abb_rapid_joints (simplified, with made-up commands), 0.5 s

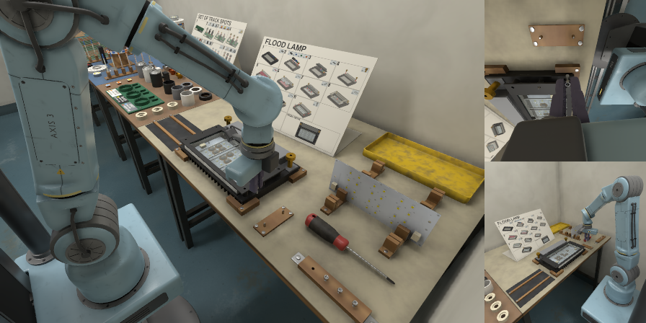R joints 16 7 -10 122 -15 60 36, 391 -150 100, 0 0 -100, -98 -20 0, 8. Torso joints 336. Base. Camera 99 -479 499, 48 63 -61, 78 -63 -3
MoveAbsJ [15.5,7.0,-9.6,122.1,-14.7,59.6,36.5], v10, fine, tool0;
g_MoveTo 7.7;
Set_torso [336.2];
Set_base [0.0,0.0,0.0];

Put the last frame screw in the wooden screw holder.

MoveAbsJ [29.0,16.8,-15.2,111.8,-11.1,60.7,15.2], v300, fine, tool0;
g_MoveTo 0.0;
Set_base [0.0,0.2,0.0];
